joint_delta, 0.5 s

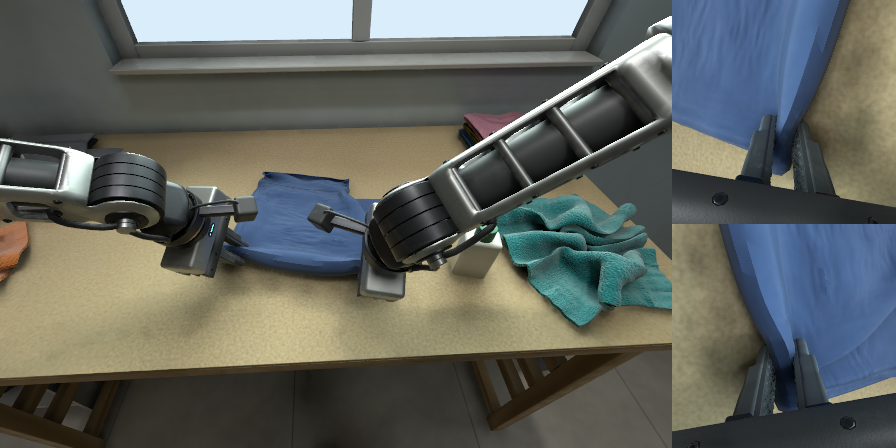R joints 112 19 -129 123 -120 53 32, 399 -47 20, 41 12 -90, 91 -13 40, 16. L joints 105 51 -125 123 -115 48 -19, 429 158 19, 36 -23 -91, -91 13 -39, 16. Torso joints 331. Base. Head 0 46. Camera 119 0 405, 70 0 -72, 0 -100 0

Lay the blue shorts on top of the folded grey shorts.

R492498496504461515526494 L487507501505448489524495 B500500500
